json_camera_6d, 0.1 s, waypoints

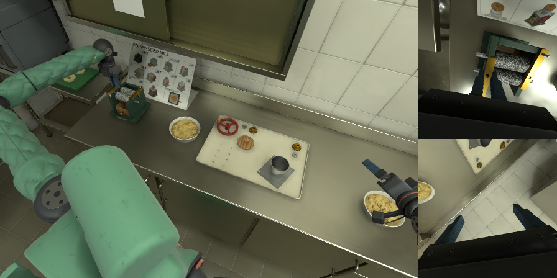R 514 110 689, 9 -36 93, -76 -63 -17, 110. L -509 -299 1251, -5 62 78, 92 33 -20, 15. Base. Camera 999, 5 -62 -79
{"right": {"position": [0.514, 0.110, 0.689], "rotation": [-0.649, 0.685, 0.332, -0.756, -0.632, -0.173], "gripper": 0.110}, "left": {"position": [-0.509, -0.299, 1.251], "rotation": [0.381, -0.714, 0.587, 0.923, 0.328, -0.200], "gripper": 0.015}, "base": [0.000, 0.000, 0.000]}

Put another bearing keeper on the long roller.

{"right": {"position": [0.513, 0.110, 0.689], "rotation": [-0.652, 0.684, 0.327, -0.753, -0.635, -0.175], "gripper": 0.110}, "left": {"position": [-0.509, -0.299, 1.251], "rotation": [0.381, -0.714, 0.588, 0.923, 0.328, -0.200], "gripper": 0.000}, "base": [0.000, 0.000, 0.000]}
